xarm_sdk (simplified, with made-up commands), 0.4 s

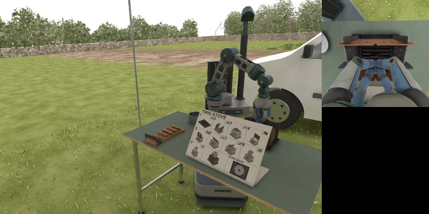R 436 171 933, 0 -2 -100, 99 10 0, 5, tips 0 -12 157, 12 0 157, 0 12 157, -12 0 157. Base. Camera 1747 -310 1479, -94 -12 -32, -11 99 -5
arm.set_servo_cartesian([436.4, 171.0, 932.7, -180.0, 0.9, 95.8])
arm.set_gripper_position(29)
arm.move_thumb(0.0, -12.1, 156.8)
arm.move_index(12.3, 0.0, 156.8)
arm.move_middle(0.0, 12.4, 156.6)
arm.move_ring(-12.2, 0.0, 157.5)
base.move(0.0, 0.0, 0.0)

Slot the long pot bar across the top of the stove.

arm.set_servo_cartesian([436.4, 171.0, 950.6, -179.9, 0.9, 95.8])
arm.set_gripper_position(159)
arm.move_thumb(0.0, -24.7, 156.7)
arm.move_index(25.8, 0.0, 156.8)
arm.move_middle(0.0, 25.6, 156.6)
arm.move_ring(-25.8, 0.0, 156.5)
